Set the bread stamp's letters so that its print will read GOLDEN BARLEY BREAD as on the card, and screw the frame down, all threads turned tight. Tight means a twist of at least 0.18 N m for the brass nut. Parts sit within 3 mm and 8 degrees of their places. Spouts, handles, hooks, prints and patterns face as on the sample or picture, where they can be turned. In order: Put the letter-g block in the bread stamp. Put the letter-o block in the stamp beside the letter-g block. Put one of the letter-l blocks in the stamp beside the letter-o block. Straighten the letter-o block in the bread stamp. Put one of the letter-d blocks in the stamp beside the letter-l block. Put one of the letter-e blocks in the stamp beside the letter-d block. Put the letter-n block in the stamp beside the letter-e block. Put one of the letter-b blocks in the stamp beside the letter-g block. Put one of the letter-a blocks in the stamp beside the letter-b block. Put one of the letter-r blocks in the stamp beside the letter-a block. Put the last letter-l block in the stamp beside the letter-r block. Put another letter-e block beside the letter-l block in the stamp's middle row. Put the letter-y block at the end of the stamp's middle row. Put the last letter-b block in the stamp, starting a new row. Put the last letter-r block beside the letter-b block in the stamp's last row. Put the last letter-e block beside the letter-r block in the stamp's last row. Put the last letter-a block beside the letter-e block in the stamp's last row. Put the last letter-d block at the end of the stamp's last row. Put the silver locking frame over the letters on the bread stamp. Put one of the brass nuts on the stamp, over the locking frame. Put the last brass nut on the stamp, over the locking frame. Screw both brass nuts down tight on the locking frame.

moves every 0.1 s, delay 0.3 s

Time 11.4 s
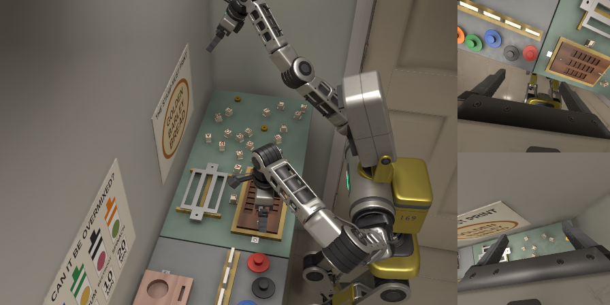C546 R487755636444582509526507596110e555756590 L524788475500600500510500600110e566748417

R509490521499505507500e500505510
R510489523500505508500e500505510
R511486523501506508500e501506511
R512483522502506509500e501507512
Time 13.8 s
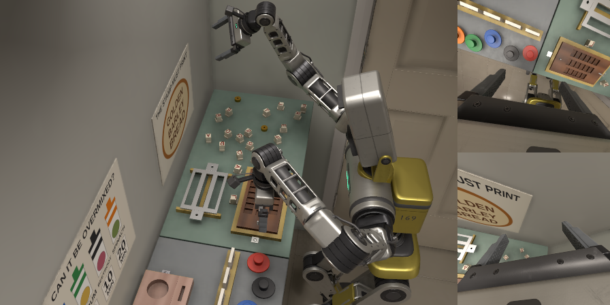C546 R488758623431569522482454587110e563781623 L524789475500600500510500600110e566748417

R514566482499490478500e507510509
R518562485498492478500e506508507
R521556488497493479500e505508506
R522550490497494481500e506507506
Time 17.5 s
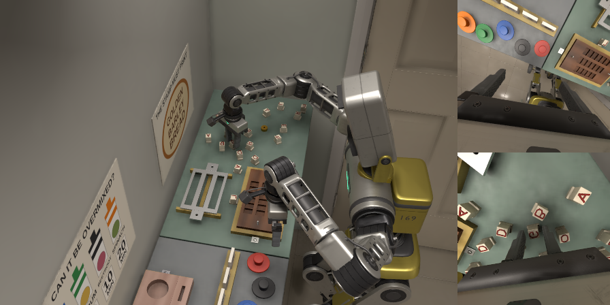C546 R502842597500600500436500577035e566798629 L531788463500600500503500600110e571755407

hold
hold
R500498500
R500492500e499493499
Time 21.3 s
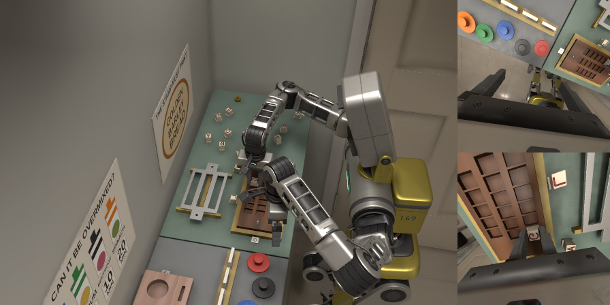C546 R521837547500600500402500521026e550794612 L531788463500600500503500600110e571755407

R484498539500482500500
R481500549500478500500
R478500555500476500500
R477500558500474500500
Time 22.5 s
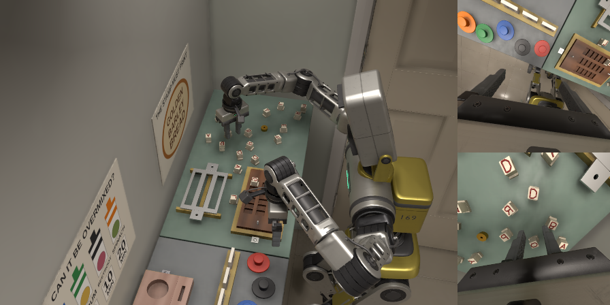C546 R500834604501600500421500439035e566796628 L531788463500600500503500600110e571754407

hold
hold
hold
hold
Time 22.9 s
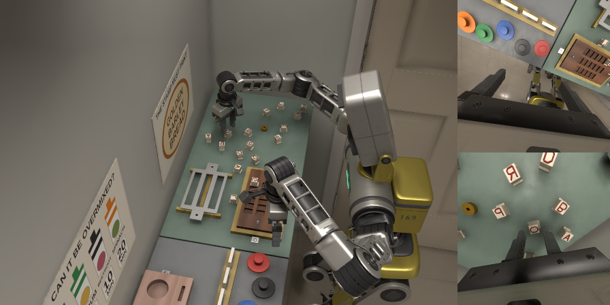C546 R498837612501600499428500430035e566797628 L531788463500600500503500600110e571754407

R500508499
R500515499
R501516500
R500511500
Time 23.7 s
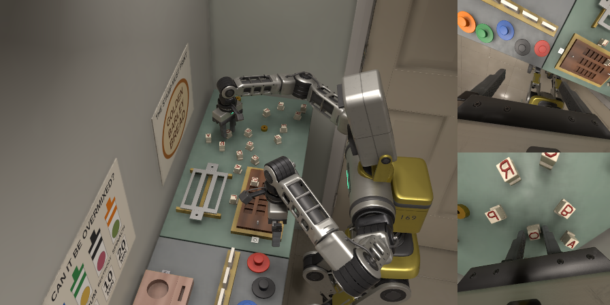C546 R498843611500600500428500431035e567799629 L531788463500600500503500600110e571754407

hold
R500499500
R500492499
R500484499
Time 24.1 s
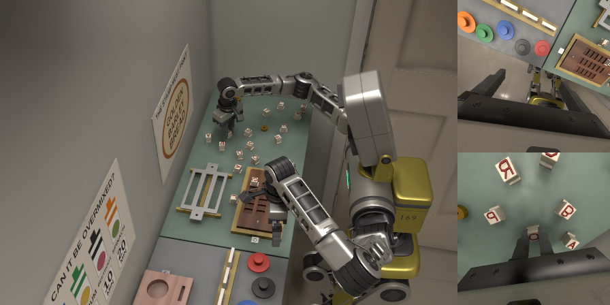C546 R498843612500600500428500430019e567799629 L531788463500600500503500600110e571754407

R502480494500502500500
R504479487500505500500
R508479476500510500500
R512481465500515500500e496490496
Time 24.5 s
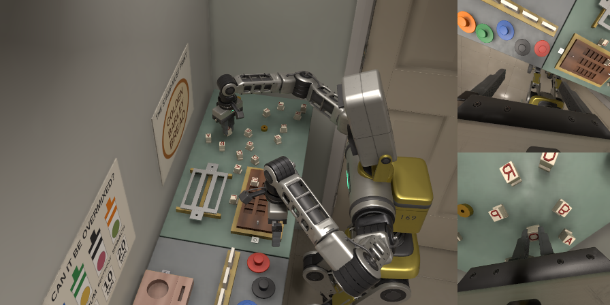C546 R498837610500600500427500431019e566797629 L531788463500600500503500600110e571754407

R516488455500518499500
R518494449500520499500
R518498448500521500500
R518500448500522500500
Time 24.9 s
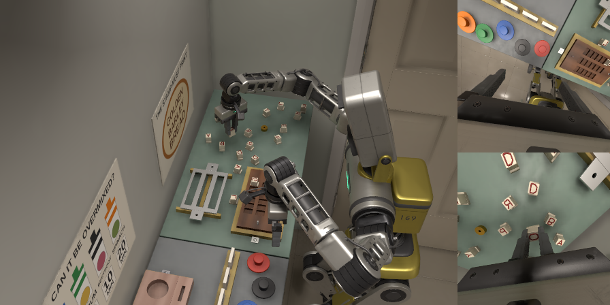C546 R503830596500600500415500448019e565794627 L531789463500600500503500600110e571755407

R518500447499522499500
R518500447499522499500e483493481
R518500447500522500500
R518500448500522500500
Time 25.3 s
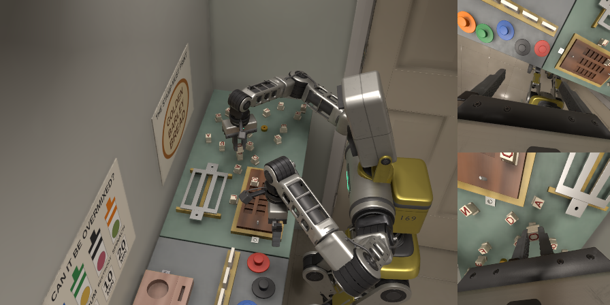C546 R510829572500600500403500477019e558794622 L531788463500600500503500600110e571755407

R516501453499520500500
R513502460499517500500
R510504472500512500500
R506506483500507500500
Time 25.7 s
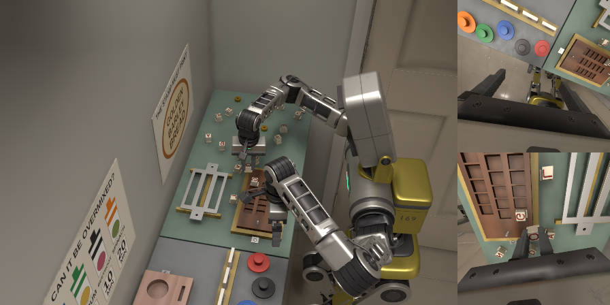C546 R517829550500600500400500509019e550791611 L531788463500600500503500600110e571755407

R502504493
hold
R500500500
hold
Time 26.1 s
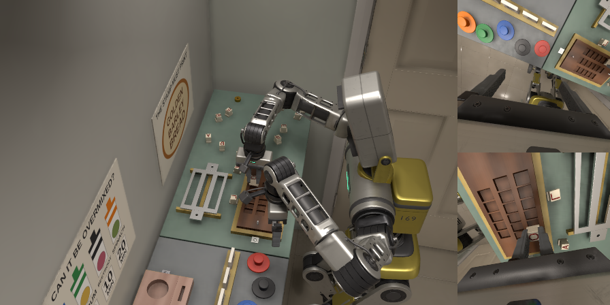C546 R520831541500600500402500521019e547791606 L531788463500600500503500600110e571755407

R500501500
R500507500
R500513500
R500514500
R500512501
R500509501
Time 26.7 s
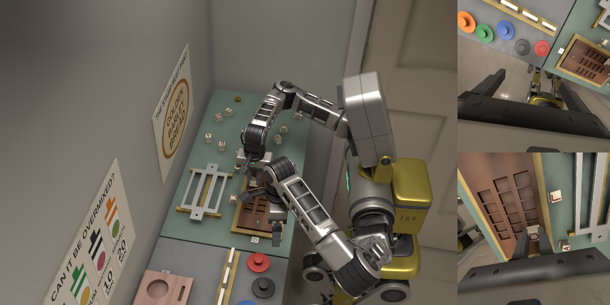C546 R520833541500600500402500521019e547793606 L531788463500600500503500600110e571755407

R500507500
R500505500500501500500
R500504500500501500510
R500502500500500500507
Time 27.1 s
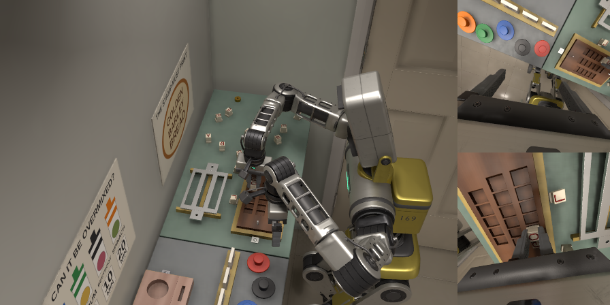C546 R520838541500600500402500521019e547795607 L531788463500600500503500600110e571755407

hold
hold
R500498500
R500491500
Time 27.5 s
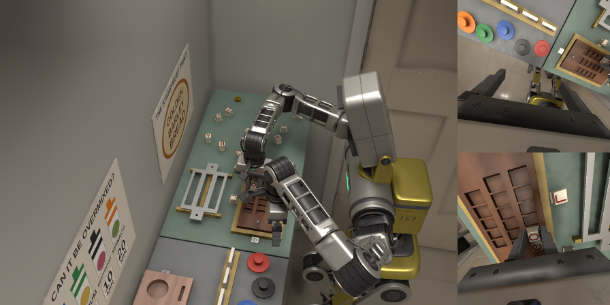C546 R520839541500600500402500521026e547796607 L531788463500600500503500600110e571755407

R497485498
R484487490500498500500
R470493481500496500503e488492474
R462501477500496500500
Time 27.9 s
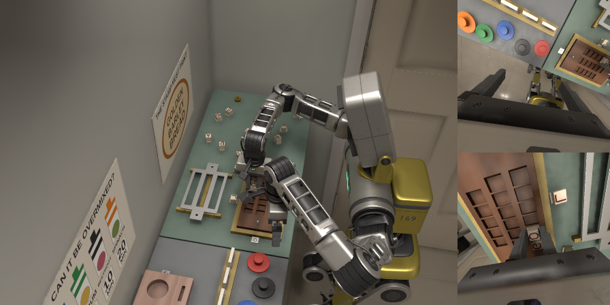C546 R519837541500600500402500521026e546794606 L531788463500600500503500600110e571755407

R464507478500496500500
R478505486
R493502495500499501500
hold
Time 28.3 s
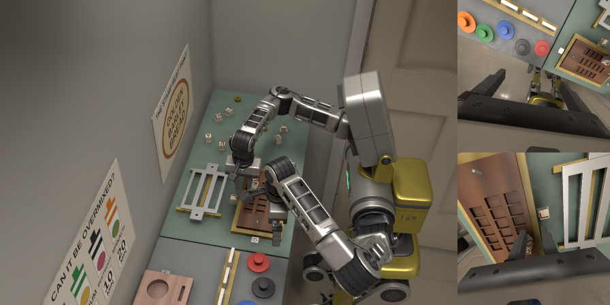C546 R506835534501600500401501516029e541792594 L531789463500600500503500600110e571754407

hold
hold
hold
R499508500
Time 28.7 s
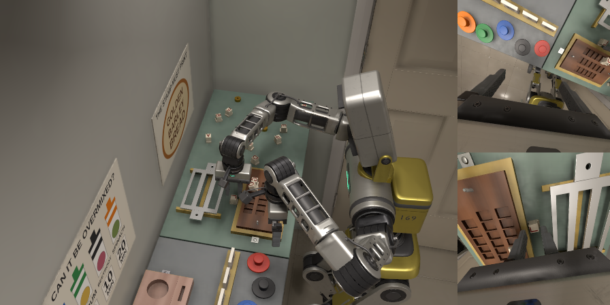C546 R503835531500600500401500515029e540792592 L531788463500600500503500600110e571754407

R499516500
R500516500
R500510500
R500505500
R500502500
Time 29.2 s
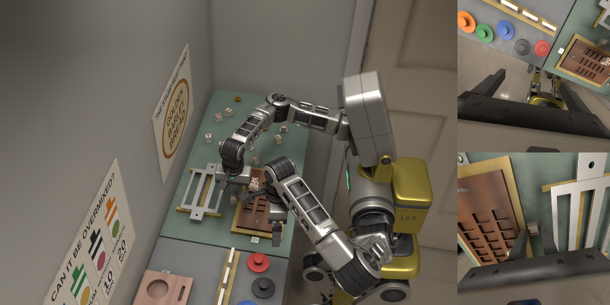C546 R503840531500600500401500515029e540795592 L531788463500600500503500600110e571754407

R500501500
R500500500500500500471
hold
hold
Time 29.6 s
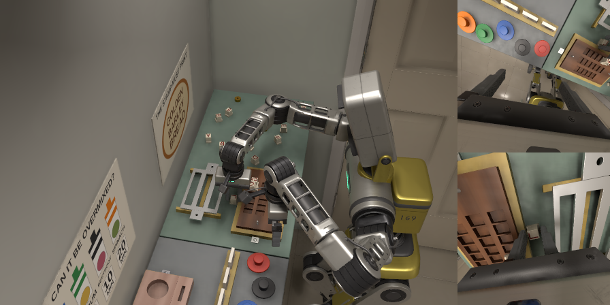C546 R503842531500600500401500515029e540796592 L531788463500600500503500600110e571754407

hold
R500499500
R500492500
R502485500
R515480504500502500500
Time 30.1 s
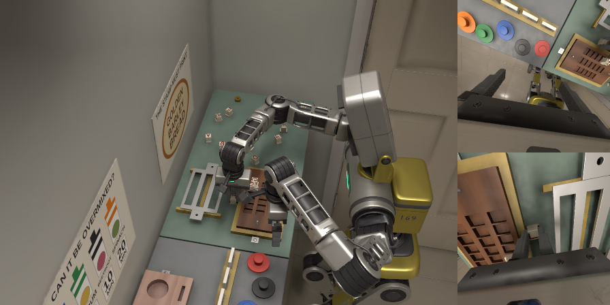C546 R503842531500600500401500515019e540796592 L531788463500600500503500600110e571754407

R529479509500504500500e507487517
R535481511500504500500
R534486510500504499500
R521493506
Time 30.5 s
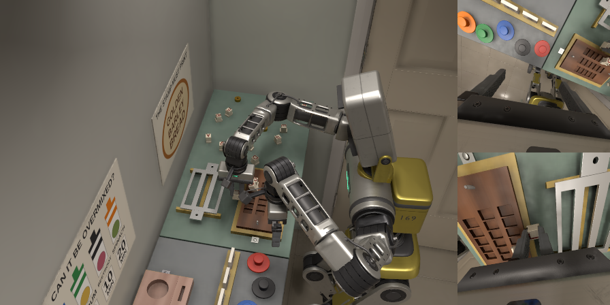C546 R509834533499600500402499518019e542792596 L531789463500600500503500600110e571754407

hold
hold
hold
R499507500
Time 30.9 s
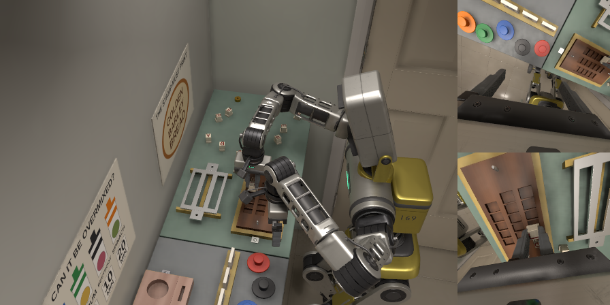C546 R518830535500600500402500521019e544790601 L531788463500600500503500600110e571754407

R499514500
R499515500
R500512500
R500510500
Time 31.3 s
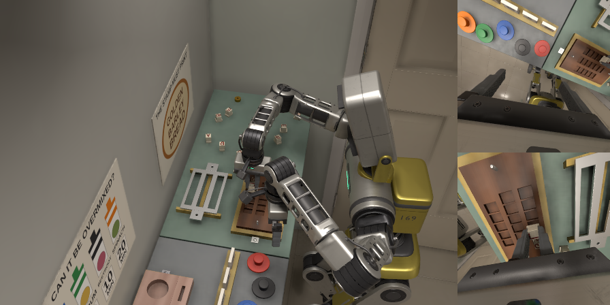C546 R518833535500600500402500521019e544792601 L531788463500600500503500600110e571754407

R500508500
R500505500
R500503500500500500510
R500501500500500500507
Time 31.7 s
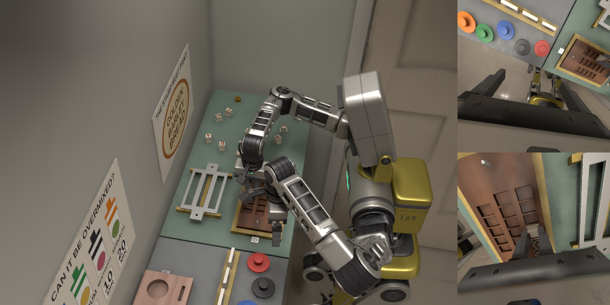C546 R518838535500600500402500521019e544794602 L531788463500600500503500600110e571754407

hold
hold
R500498500
R500489500
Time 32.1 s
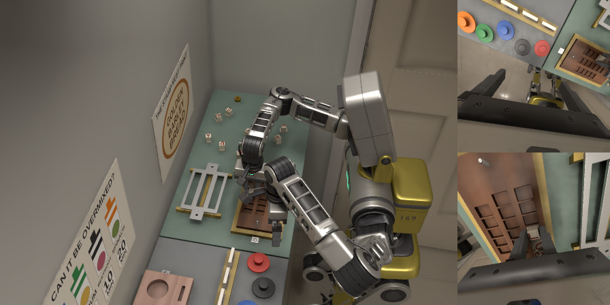C546 R518838535500600500402500521026e544795602 L531788463500600500503500600110e571754407

R500481502500500500506
R501482512
R501488521501500500500
R500494516
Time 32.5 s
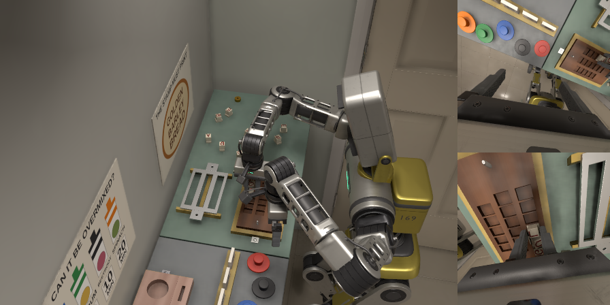C546 R518834536500600500402500521030e544793601 L531788463500600500503500600110e571754407

R500498505501500500500
hold
hold
hold
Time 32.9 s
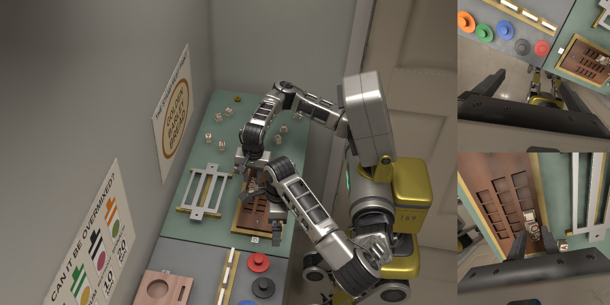C546 R518831541500600501402500521032e546791606 L531788463500600500503500600110e571754407

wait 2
R500509500499500500500
R500516500
R500516501
R500511500
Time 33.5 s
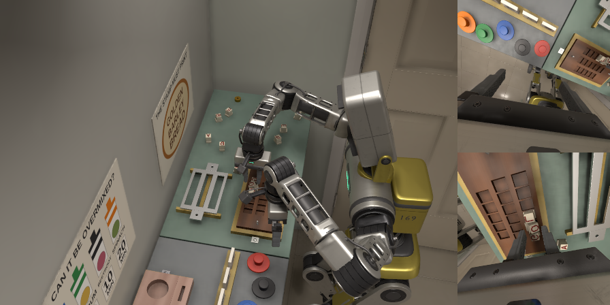C546 R518831541500600501402500521032e546792606 L531788463500600500503500600110e571754407

Re501499502
R501502500500500500492
R502501499
R502501499
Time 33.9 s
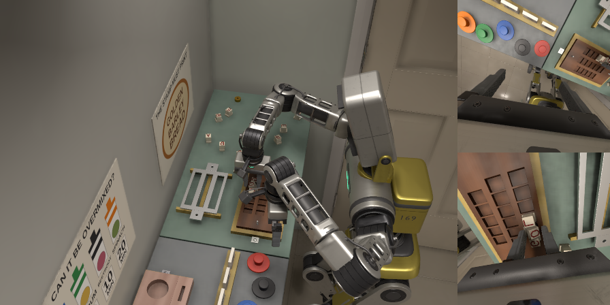C546 R518837541500600500402500521032e547794606 L531788463500600500503500600110e571754407

hold
hold
R501501500500500500490
R501501500500500500490
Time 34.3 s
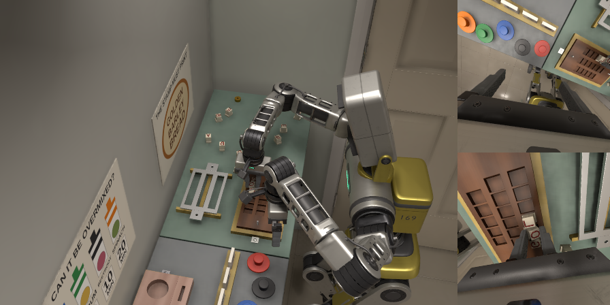C546 R519837541500600500402500521024e547794607 L531788463500600500503500600110e571754407

R500503500500500500490
R500503500500500500490
R500504500500500500490
hold
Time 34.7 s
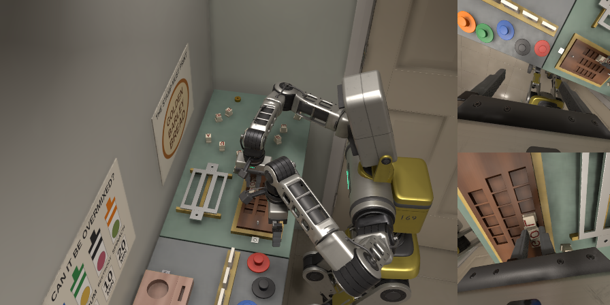C546 R519837541500600500402500521021e547794607 L531788463500600500503500600110e571754407

hold
R500501500
R500498500
R499497500
R500496500500500500490
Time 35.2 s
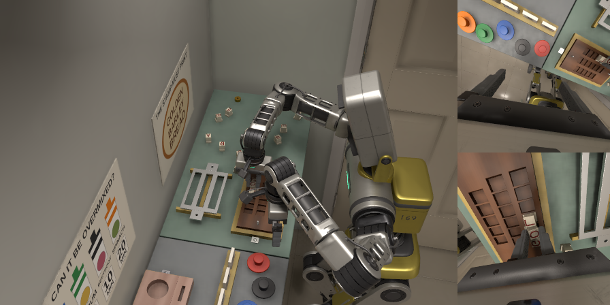C546 R519836541500600500402500521021e547794607 L531788463500600500503500600110e571754407

R500497500500500500491
R500499500500500500491
hold
hold
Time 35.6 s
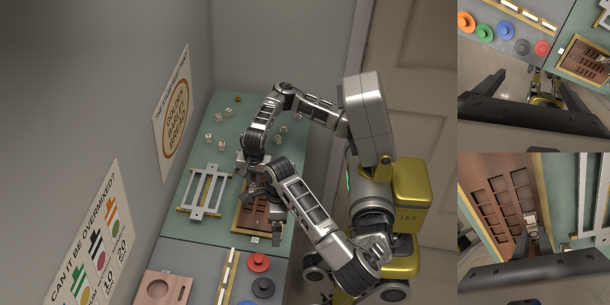C546 R519835541500600500402500521019e547793606 L531788463500600500503500600110e571754407

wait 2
R500502500
R500504500
R500504500
R500504500
hold
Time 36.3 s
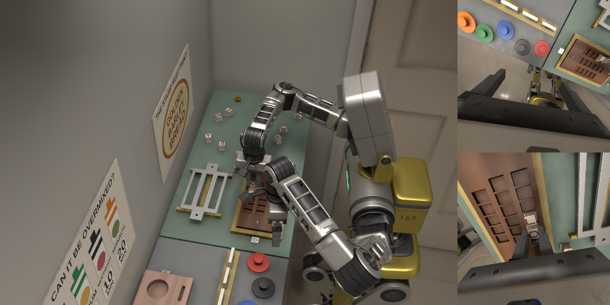C546 R519836541500600500402500521019e547793607 L531788463500600500503500600110e571754407

hold
hold
R500502500
R500503500500500500510
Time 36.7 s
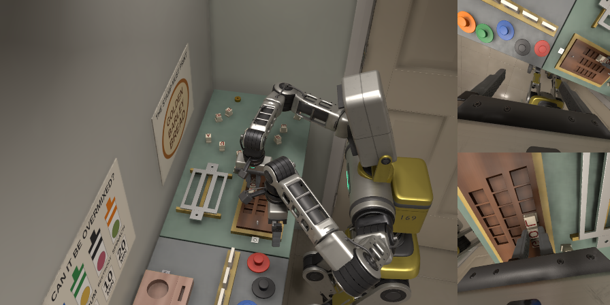C546 R519837541500600500402500521019e547794607 L531788463500600500503500600110e571754407

R500503500500500500507
hold
hold
R500498500
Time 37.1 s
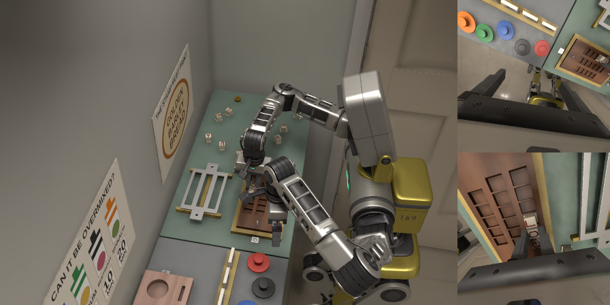C546 R519838541500600500402500521027e547794607 L531788463500600500503500600110e571754407

R500489500
R500480501
R499480505500504500500
R496485511500509500509
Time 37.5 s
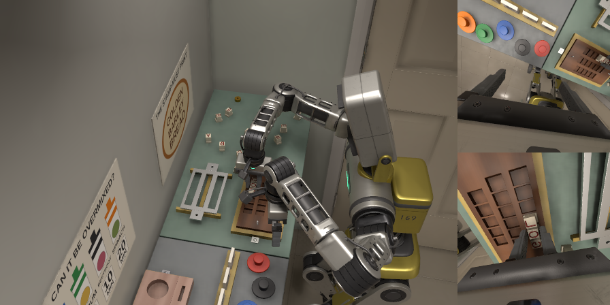C546 R519836541500600500402500521026e547794607 L531788463500600500503500600110e571754407

R493492522500518500500
R491498533500526500500
R488500541500532500500
R486501545500536500500e520499526
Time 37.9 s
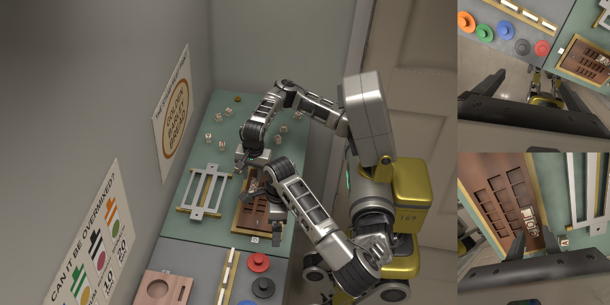C546 R518829546500600500406500535035e549791609 L531788463500600500503500600110e571754407

R486506547500538500500
R487511546500538500500
R488514542500534500500
R489512536500529500500
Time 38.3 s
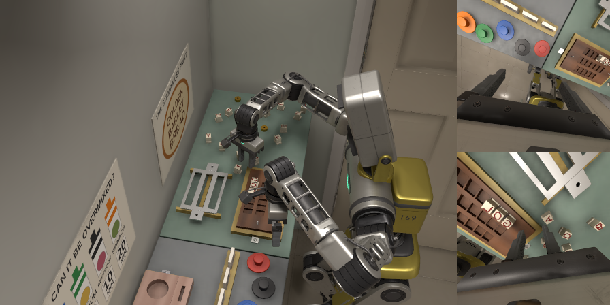C546 R513830566500600500437500578035e557791620 L531788463500600500503500600110e571754407

R492509526501521500500
R495507516501513500500
R498504507500506500500
hold
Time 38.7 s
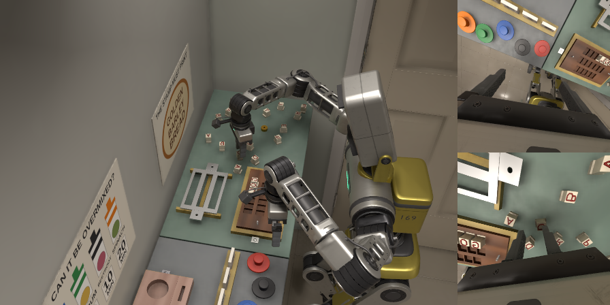C546 R509835582500600500477500597035e563794626 L531788463500600500503500600110e571754407

hold
R500500499
hold
hold
R500508500
